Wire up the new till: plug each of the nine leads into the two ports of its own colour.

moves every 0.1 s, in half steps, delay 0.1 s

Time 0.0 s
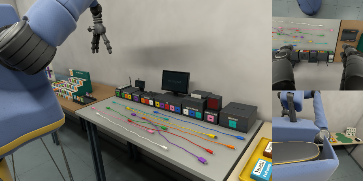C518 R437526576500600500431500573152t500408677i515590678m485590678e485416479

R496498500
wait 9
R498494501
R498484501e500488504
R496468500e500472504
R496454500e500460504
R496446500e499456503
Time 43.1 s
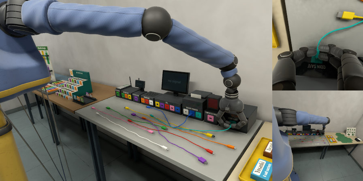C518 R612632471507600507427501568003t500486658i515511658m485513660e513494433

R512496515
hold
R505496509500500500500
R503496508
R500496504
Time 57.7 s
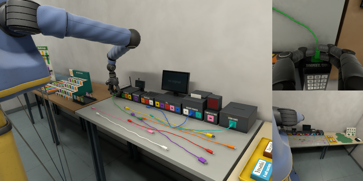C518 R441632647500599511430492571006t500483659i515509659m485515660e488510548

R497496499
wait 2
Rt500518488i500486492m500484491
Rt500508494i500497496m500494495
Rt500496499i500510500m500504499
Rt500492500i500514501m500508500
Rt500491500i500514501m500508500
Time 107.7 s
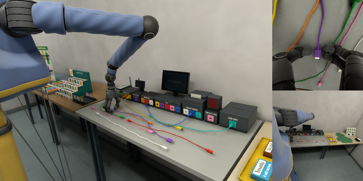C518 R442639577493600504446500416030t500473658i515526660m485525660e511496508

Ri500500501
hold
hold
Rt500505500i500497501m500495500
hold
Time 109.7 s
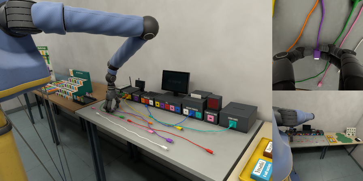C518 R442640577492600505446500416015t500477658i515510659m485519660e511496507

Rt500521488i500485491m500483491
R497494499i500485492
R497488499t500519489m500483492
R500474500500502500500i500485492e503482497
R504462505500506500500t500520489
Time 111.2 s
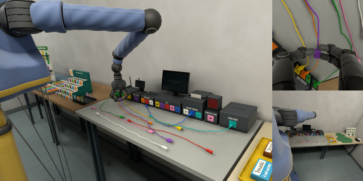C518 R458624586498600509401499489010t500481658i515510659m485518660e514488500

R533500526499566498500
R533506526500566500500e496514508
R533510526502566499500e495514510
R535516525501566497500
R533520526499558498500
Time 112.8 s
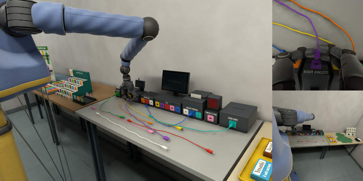C518 R476631600505600506430499571010t500481658i515510659m485518660e511497506

R517498517501500508500
R512496515
R508498510500500500500
R507498508
R508498510501500497500
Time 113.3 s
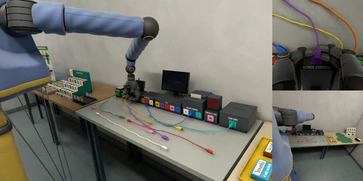C518 R480632604498600506430494571010t500481658i515510659m485518660e511497507

R511498513
R512498515
R512498515502500499500
R509498512
R505498509
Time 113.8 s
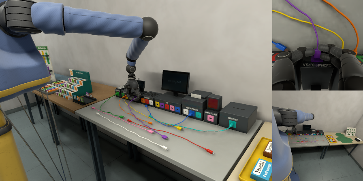C518 R482632605499600506429495571010t500481658i515510659m485518660e511497508

R505498507
R501498502
R497498499
hold
hold
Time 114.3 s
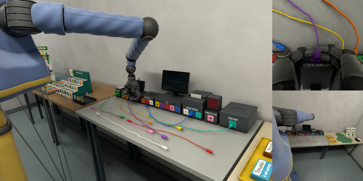C518 R482632605499600507429494570010t500481658i515510659m485518660e511497507

R496496501i500484491
Rt500514492i500491495m500487494
Rt500503498i500504499m500498498
Rt500494501i500513501m500505500
Rt500493501i500515501m500506500
Rt500493501m500506500
Rt500497500i500504500m500505500
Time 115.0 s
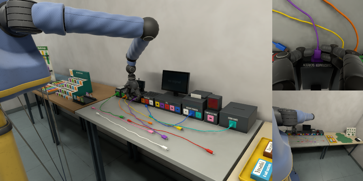C518 R482632605499600507429494570022t500476659i515520660m485521660e511497507

R497496499t500500499m500504500
R497494499t500501500
R497486497
R493476494499502498500
R484464480499512498500m500500501
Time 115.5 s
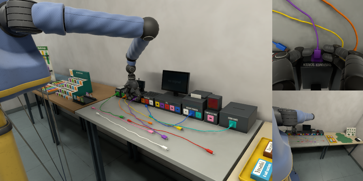C518 R482631605499600507429494571029t500474659i515524660m485526660e511497507

R473460463499524498500m500498500e509488473
R465466445499538496500e511490466
R460478434497552497500e508498469
R461488429497560497500
R465490428496564495500
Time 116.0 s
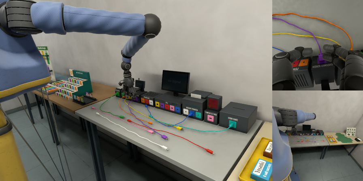C518 R475624594503600506450496587028t500474659i515524660m485525660e513494500

R467492427494566496500
R470494424492568496500
R472498425493566498500e503492486
R476498424493566498500e507472489
R480498422493566498500e506482481
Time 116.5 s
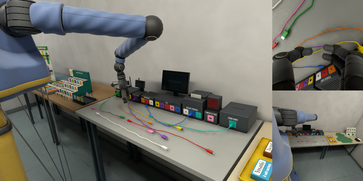C518 R468623575507600499507501600028t500474659i515524660m485525660e515496493

R479502420493566498500e505490475
R482508422493566498500e506484476
R485512425494562500500e506494464
R484520427494548502500e504510454
R484526433496530501500
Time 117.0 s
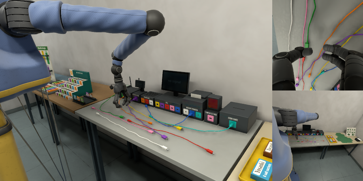C518 R463624554505599490561505579028t500474659i515524660m485525660e516491487

R485522452498514501500
R490512472
R494504489
R496500495498500501500
hold
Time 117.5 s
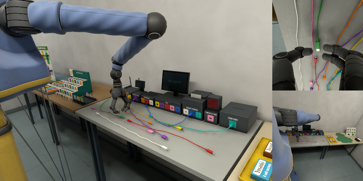C518 R461629544503599488571507570028t500474659i515524660m485525660e517495480

hold
R496504501500498500500
R492512503497496499500t500502498i500498499m500498499
R488524507496492500500t500500499i500499500m500499500
R486532509496490500500t500503499i500498499m500498499
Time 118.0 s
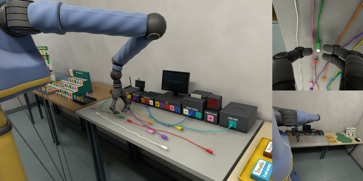C518 R461631543503599486571508570027t500475658i515524660m485524660e516496481

R488532507496492501500t500505498i500496498m500496498
R491528503498494501500t500507497i500495498m500494498e495514517
R496518500t500498501i500501501m500501501
R497510499
hold
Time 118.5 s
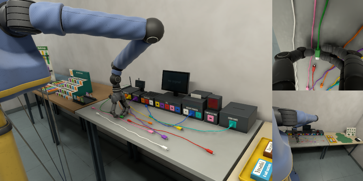C518 R459639545503599484566510575017t500480656i515520658m485520658e515500488

hold
Ri500503502
hold
Rt500504500i500498502m500496500
Rt500505501i500497502
Rm500495500
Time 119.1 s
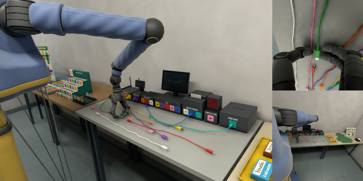C518 R459639545503599484566510575021t500478658i515520659m485521660e515500487

Rt500504500i500496501m500495500
Rt500503500i500496501
Rt500500499i500496501m500495500
Rt500498500i500496501m500501500
Ri500496501
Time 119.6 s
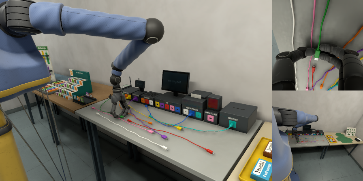C518 R459639545503599484566510575012t500481659i515514659m485516660e515500487

Ri500496501
Ri500496501
Ri500499501
Rt500509496i500496498m500494498
Rt500516491i500490494m500488494
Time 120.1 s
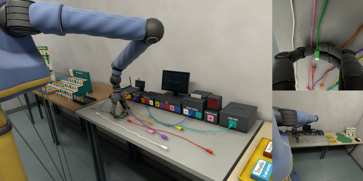C518 R459639545503599484566510575012t500480659i515510660m485518660e515500487

Rt500521487i500485491m500483491
hold
R498492501t500519489
R498482501
R496464508t500518489i500486492m500484492
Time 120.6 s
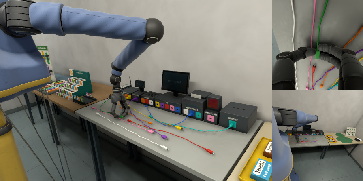C518 R459639545503599484566510575007t500484657i515510659m485516659e515500488

R492452518500496500500t500515492i500488494m500487494
R485444535500486500500t500514492i500489494
R478444555499474498500e494470560
R467452578499458498500i500487493m500486493e487454598
R458464594500446500500e476448624
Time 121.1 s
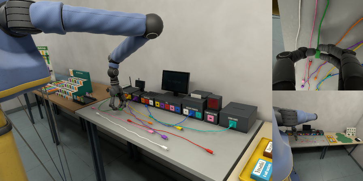C518 R456626554505599485556509583007t500484658i515510659m485516660e515495494

R455478602500438500500e469462623
R453486605502434499500t500517490i500486492m500485492e463480612
R456490606502432499500t500519489i500485491m500483491
R463494608503432501500t500519488i500484491m500482491
R471498611503432501500
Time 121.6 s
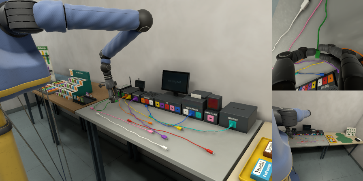C518 R445622581512599491501509600007t500484658i515510659m485516660e506486525

R478502613503432501500t500519488e462492571
R489504613503432501500e465490562
R500508611503436501500e475506541
R510514601503444501500e481518528
R517522587503456501500
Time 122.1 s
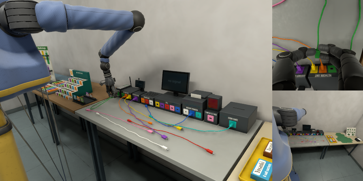C518 R442624611514599499445508583006t500484658i515510660m485516660e496485543

R519526570503472501500
R518524553502486499500
R513518536
R508510523
R503504509t500517490i500486492m500484492
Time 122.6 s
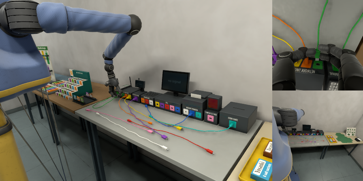C518 R447630626513599502431508572006t500484658i515510660m485516660e491489550

R499500503t500514492i500488494m500487493
R497498499502500499500
hold
R497498499503500501500
R501500504501500504500
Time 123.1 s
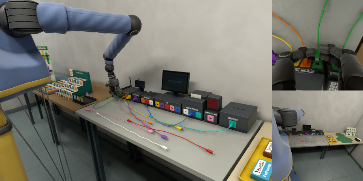C518 R447631627513599503431507572007t500484658i515510660m485516660e491490550

R508502510502498506500
R514502516503498508500
R515502518503498509500e505504492
R513500517e500500500
R509498514501500502500e497504503
